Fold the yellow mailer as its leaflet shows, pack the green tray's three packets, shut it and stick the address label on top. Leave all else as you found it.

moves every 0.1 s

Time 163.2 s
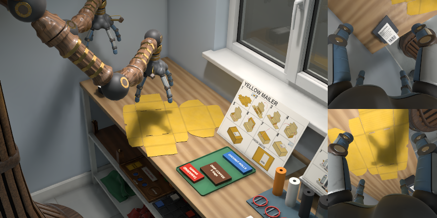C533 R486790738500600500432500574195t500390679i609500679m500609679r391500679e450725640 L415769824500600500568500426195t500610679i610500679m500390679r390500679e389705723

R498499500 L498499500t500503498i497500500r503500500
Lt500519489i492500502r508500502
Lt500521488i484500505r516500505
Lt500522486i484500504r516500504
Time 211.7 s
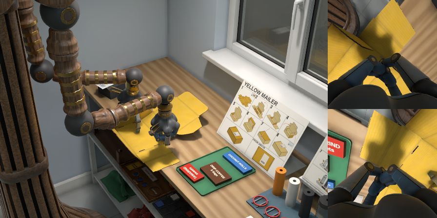C533 R501828676500600500474500597070t500520648i473499608m500610679r520514619e418749613 L452829743485595527452469582065t500480647i473501608m502395680r521486618e360748714

R513499453500483500500
R496505449499487500500t500513476 Lr504506495
R484506449499490500500
R475507449499493500500t500513476
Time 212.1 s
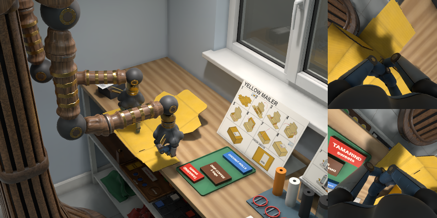C533 R501829654500600501454499589070t500520648i473499607m500610679r520514619e409749606 L452829743485595527452469582065t500480648i473501608m502395680r521486618e360748714

R470508449499496499500
R463508454499498499500r505494495
R456507461500498500500
R452508479t500513476
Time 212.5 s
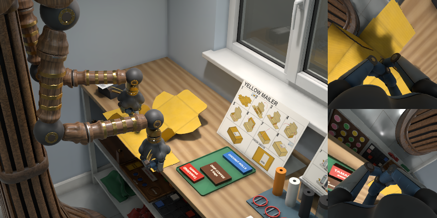C533 R485832634500600500449500586070t500520648i473499608m500610679r520514619e391745594 L452829742485595528452468582065t500480648i473501608m502395680r521486617e360748714

R453510501
R475506516t500513477
R505498522t500513477
R525492524t500513476
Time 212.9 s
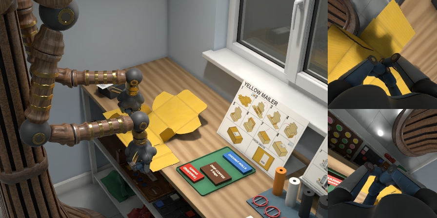C533 R474834636501600500449500586070t500520648i473499608m500610679r520514619e384743591 L452829742485595528452468582065t500480647i473501608m501395680r521487617e361748714

R532488526r505494495
R526488531
R514490539
R499493542t500513476
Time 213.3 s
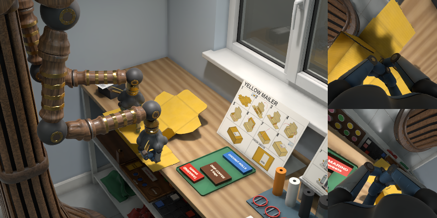C533 R485830651500600500449500586069t500520647i473499608m501609679r521514619e397747598 L452829742485595528452468582064t500480647i473501608m503396680r522487617e360748714

R487497541r505494495
R477504533
R471510525t500513476
R471513514
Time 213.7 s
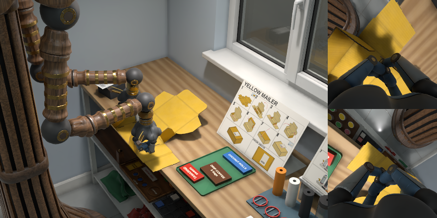C533 R477831666500600500449500586068t500520648i473499608m499607680r521514619e398747599 L452829743485595527452469582065t500480647i473501608m502395680r522487617e360748714

R476513505 Lt500487477
R484509500
R492505499r505494495
hold
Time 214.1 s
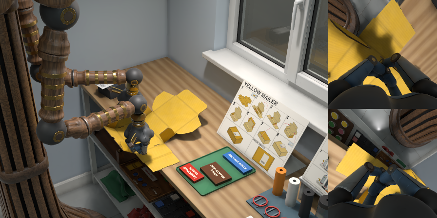C533 R470834668500600501450499587068t500520648i473499608m496607680r521514619e395746597 L452829742485595528452468582065t500480647i473501607m502395680r522487617e360748714

hold
R508495499
R519489496
R530486487 Lt500487476
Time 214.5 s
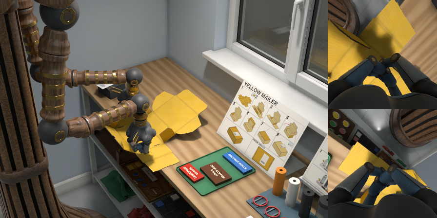C533 R474832667500600501449499586070t500520648i473499608m499610679r521514618e397747598 L452829743485595528452469582065t500479647i473501607m502395680r522487617e360748714

R533487475499500499500 Lt500487476
R524492461503506495500
R512499452508512490500r505494494e461490482
R497508451511515487500
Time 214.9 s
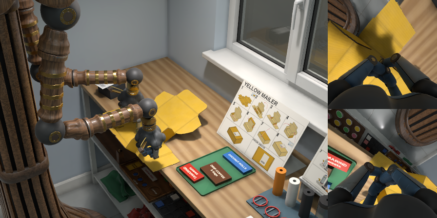C533 R485829652507600506457498590070t500520647i473499608m500610679r521514618e391745595 L452829743485595527452469582064t500479647i473501607m503395680r522487616e360748714

R487514455513516484500
R483519457514515483500t500513476
R480524460515513484500e444471480
R480529463515511484500e456474485
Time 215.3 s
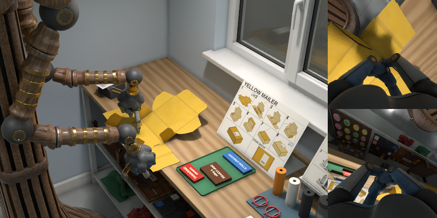C533 R479837634531592522476485596070t500520647i473499608m500610679r521514618e366735585 L452829742485595528452468582065t500479646i473501607m502395680r522487616e361748714

R488536467514510485500e478483481
R497540474511508486500
R505535483507504490500
R509526492504502494500
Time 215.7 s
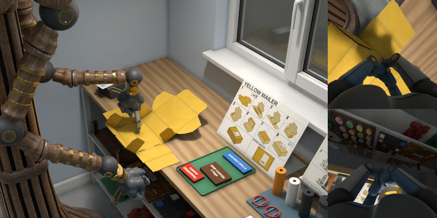C533 R478852623550580532482473595070t500520648i473499607m500610679r521514618e365731576 L452829742485595528452468582065t500479646i473501607m502395680r522487616e361748714

R506513498
R501504500
hold
hold
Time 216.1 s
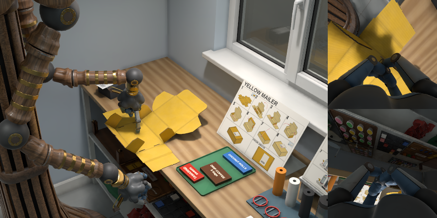C533 R480856622552579533482472594070t500520648i473499607m500610679r521514618e369732574 L452829742485595528452468582064t500479647i473501607m502396680r522487616e361748714

hold
hold
R502500501
hold
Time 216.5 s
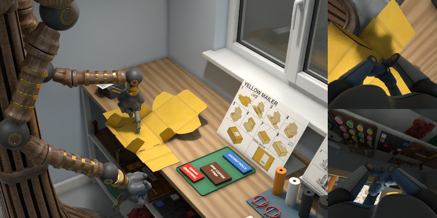C533 R480855623552579533482472594070t500520647i473499608m500610679r522513617e369732574 L452829742485595528452468582064t500479647i473501607m502395680r522487616e361748714

hold
hold
R501501501
R507504505
